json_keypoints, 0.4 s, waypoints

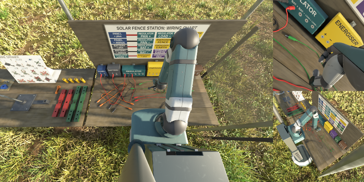R 444 -2 93, -7 -2 -100, 100 -1 -7, 16, tips 17 25 106, 17 68 108, 7 43 74. Base. Head 0 64. Camera 2 173 899, 44 0 -90, 0 -100 0
{"arm": {"points": [452.2, 0.2, 212.7, 426.3, -2.0, 94.2, 461.8, -2.4, 91.8], "thumb": [17.0, 25.2, 106.3], "index": [17.0, 68.4, 108.0], "middle": [6.5, 43.2, 74.2]}, "base": [0.0, 0.0, 0.000], "head": [0.001, 1.116]}

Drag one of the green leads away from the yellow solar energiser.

{"arm": {"points": [417.6, -81.7, 186.2, 407.9, -59.4, 67.3, 440.8, -74.2, 67.3], "thumb": [16.9, 25.2, 106.3], "index": [17.1, 68.8, 108.2], "middle": [6.5, 43.3, 73.7]}}
